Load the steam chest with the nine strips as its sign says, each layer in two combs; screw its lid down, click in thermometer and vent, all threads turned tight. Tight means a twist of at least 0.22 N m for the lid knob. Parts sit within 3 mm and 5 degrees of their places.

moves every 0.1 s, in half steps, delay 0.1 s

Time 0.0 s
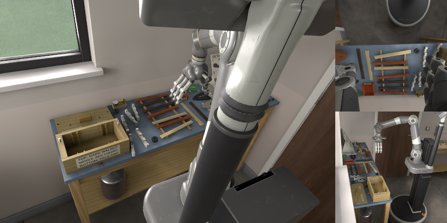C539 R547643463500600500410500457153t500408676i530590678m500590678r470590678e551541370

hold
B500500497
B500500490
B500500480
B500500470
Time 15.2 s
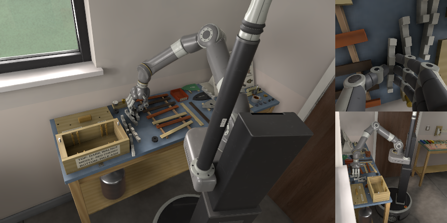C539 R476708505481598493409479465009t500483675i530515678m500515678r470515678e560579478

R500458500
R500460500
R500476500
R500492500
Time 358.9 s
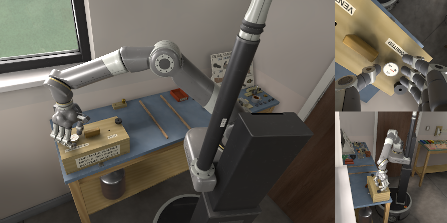C539 R416681416500600500461500408047t500464675i530534678m500534678r470534678e509577415

R502478499
R501454502
R505432509
R510430522500502500500
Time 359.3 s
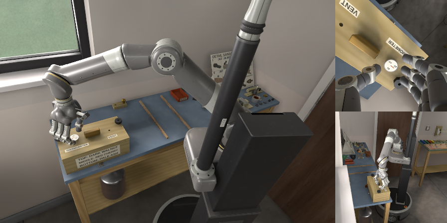C539 R416674416500600500461500408047t500464675i530534678m500534678r470534678e510576415

R520458555501506502500
R533494587500510504500
R540516599500512504500e530476534
R540522599500510504500e526482531
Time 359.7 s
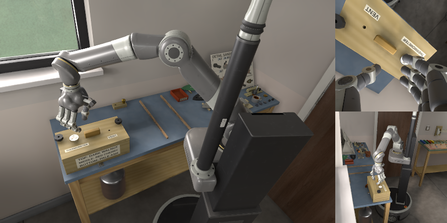C539 R422668430497600500456499410047t500464675i530534678m500534678r470534678e516569419

R538526595500510504500
R538528600500510504500
R539528602500510504500
R539526597500510504500
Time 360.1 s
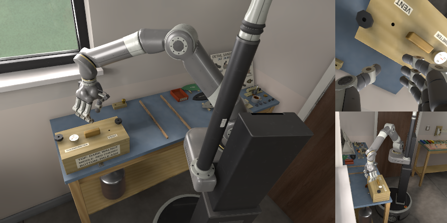C539 R430674452494600501450497414047t500464675i530534678m500534678r470534678e522566427

R538526595500510504500
R539528597500510504500
R540528599500510504500
R540528599500510504500
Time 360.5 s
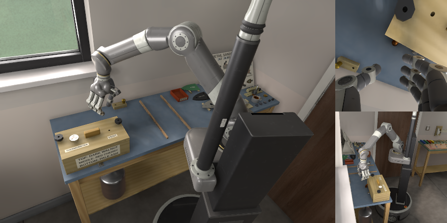C539 R438680473491600501443495418047t500464675i530534678m500534678r470534678e526567437

R538526595500512504500
R537528598501510506500
R537526598501510506500e512518543
R539528597500510504500e510522544
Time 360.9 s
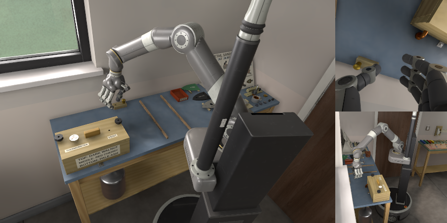C539 R446686495487599502437493422047t500464675i530534678m500534678r470534678e529570447

R537526594500510504500e513524545
R534526588500510504500e514526547
R527520572500508504500e514522538
R521514552500506504500e510516527
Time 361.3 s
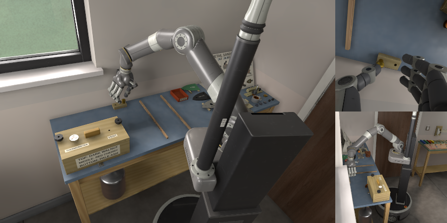C539 R454692515484599502432491428047t500464675i530534678m500534678r470534678e532575457

R512506526
hold
R500498500
R500500500
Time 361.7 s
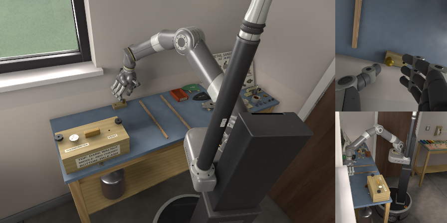C539 R456693520483598502431490429047t500464675i530534678m500534678r470534678e533577461

R500502500t500503500i500495500m500496500r500496500
R496516502t500504501m500495500r500495500
R494530506i500495500m500495500r500495500
R496538505t500504500i500496500m500495500r500495500
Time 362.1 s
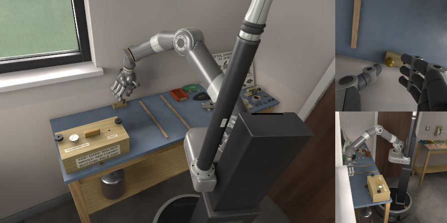C539 R456695520483598503431490429041t500466676i530530678m500530678r470530678e533578461

R499538503m500498500r500498500
R500532500t500514496i500492498m500493498r500493498
R500528500t500504499i500498499m500498499r500498499
Rt500513496i500493498m500493498r500493498
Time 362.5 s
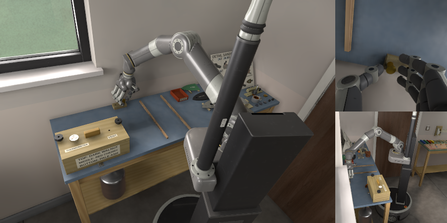C539 R455703521483598502431490429029t500473675i530525677m500525677r470525677e531583464

R500504500t500496502i500503501m500502501r500502501
hold
hold
Rt500502501i500497501m500497501r500497501
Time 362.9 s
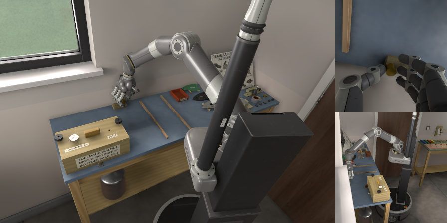C539 R455704521483598503431490429029t500473675i530525678m500525678r470525678e530584464

Rt500511500i500489500m500489500r500489500
Rt500503499i500498500m500499500r500499500
Rt500502500i500497500m500498500r500498500
Rt500501500i500499500m500499500r500499500
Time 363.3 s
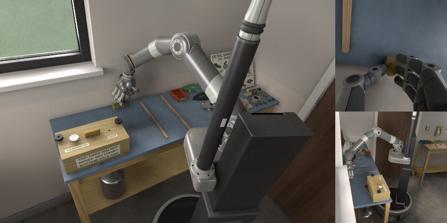C539 R455704521483598503431490429019t500478676i530520678m500520678r470520678e530584464

Rt500504499i500496499m500496499r500496499
Rt500507498i500495499m500495499r500495499
Rt500504500i500495500m500495500r500495500
Rt500501500i500499500m500499500r500500501
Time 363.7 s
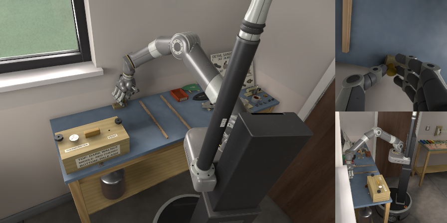C539 R455704521483598503431490429015t500481675i530516678m500519678r470517677e530584464

Rt500503499m500497499r500500499
R500498500t500506498i500499499m500496498r500499499
R500492500
R500484500t500506498i500497499m500495498r500498500
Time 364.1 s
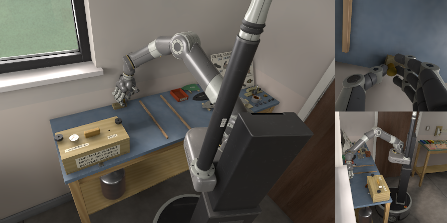C539 R455704521483598503431490429015t500481675i530516677m500519678r470516677e530584464

R502474499m500494498
R500466500
R500462500r500499500
R500464500
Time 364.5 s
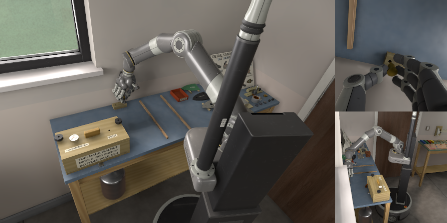C539 R455698521483598503431490429014t500482675i530514677m500519678r470514677e532581463

R500478500m500493498
R501492502
hold
hold
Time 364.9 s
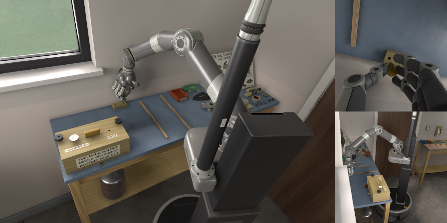C539 R455694521483598503431490429014t500482675i530513677m500519678r470514677e533579462

R499480494500496500500
R496462484499492498500
R489456467499482498500
R481464451501472497500
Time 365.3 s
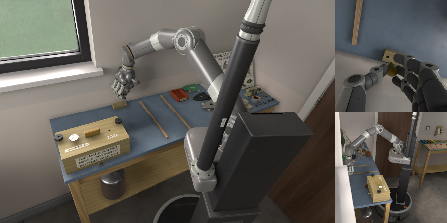C539 R454689519483599502434490426014t500482675i530513677m500519678r470514677e533577461

R481474440501466497500
R484478429499464498500
R489480420499464498500
R492478413499464498500
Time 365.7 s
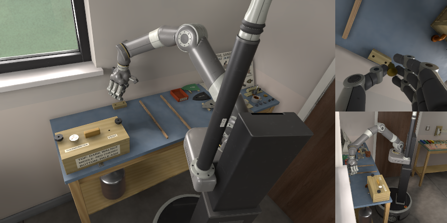C539 R451683505485599498455491411014t500482675i530513677m500519678r470514677e534572457

R495480407499464498500e506468465
R499480405499464498500
R500478402499464498500
R501478402497464499500
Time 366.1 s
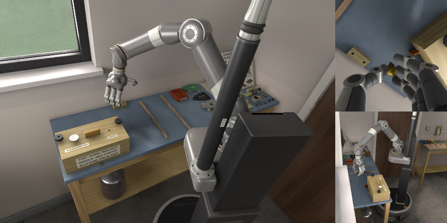C539 R450679484487599494481491402014t500482675i530513677m500519678r470514677e536565449

R502480399497464499500
R503480396497464499500
R502480394498464501500
R504482398498466501500
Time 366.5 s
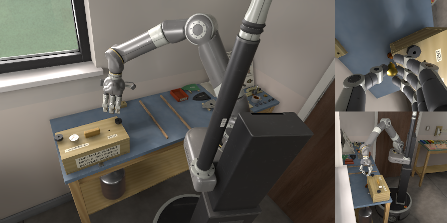C539 R450675461489599490509491401014t500482675i530513677m500519678r470514677e540559443

R504486402496466502500
R503494410496468502500e503488476
R502508433497478499500
R501518456497486499500
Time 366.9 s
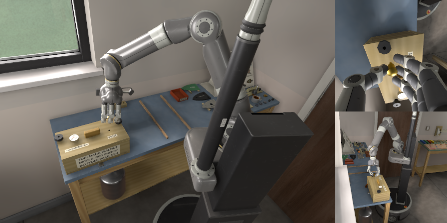C539 R451673441491599486533490406014t500482675i530513677m500519678r470514677e542555436

R501516481
R501504497
hold
hold
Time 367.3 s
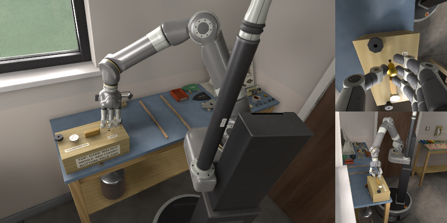C539 R451675437492598485537489408014t500482675i530513677m500519678r470514677e540555436

R498508501
R500514500
R500514500502498499500
R500512500
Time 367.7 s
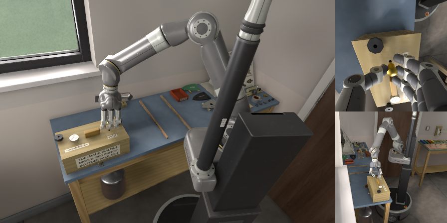C539 R451677437492598485537489408014t500482675i530513677m500519678r470514677e540556436

R500510500
R501508502
R503504501
hold
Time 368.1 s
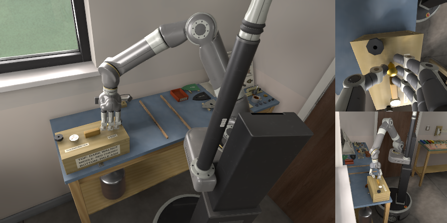C539 R451679437492599485537489408014t500482675i530513677m500519678r470514677e538557437

R500500500
hold
hold
hold
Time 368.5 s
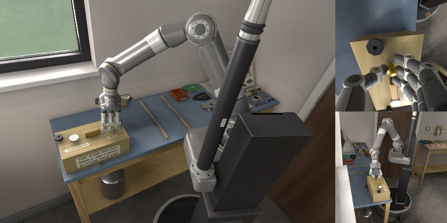C539 R451679437492599485537489408014t500482675i530513677m500519678r470514677e538557437

R502506499
R502514499
hold
hold
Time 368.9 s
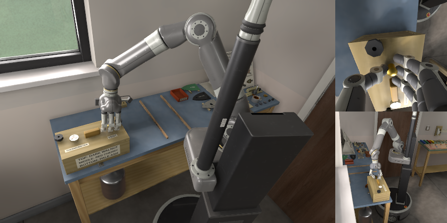C539 R451681437492599485537489408014t500482675i530513677m500519678r470514677e538558437

hold
R501500502t500503499m500494498
Rt500501500m500498500
Rt500499500i500501500m500501500r500501500
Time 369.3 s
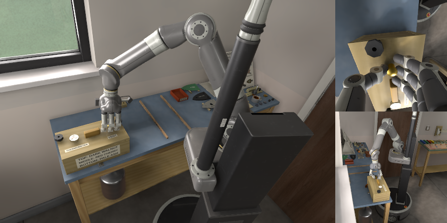C539 R451681437492599485537489408014t500482675i530513677m500519678r470514677e538558437

Rt500498500i500503500m500502500r500503500
Rt500496500i500504500m500503500r500504500
Rt500495500i500505500m500504500r500505500
Rt500492500i500509501m500507500r500509501
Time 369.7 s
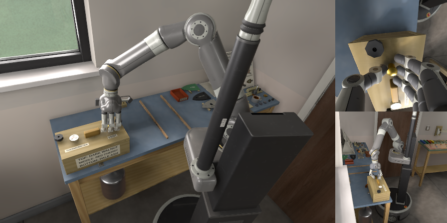C539 R451681437492599485537489408020t500479675i530516677m500522679r470517677e538558437

Rt500492500i500509501r500508501
Rt500494501m500503500r500507501
hold
Ri500502500
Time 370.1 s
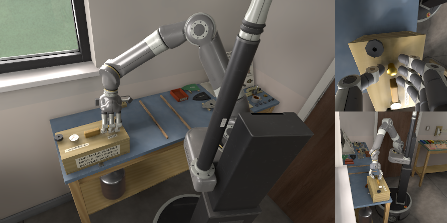C539 R451681437492599485537489408032t500472676i530525678m500527679r470525678e538558437

Rt500498500
Rt500498500
Rt500497500
hold
R500498500
R500482500
R499466498t500500501
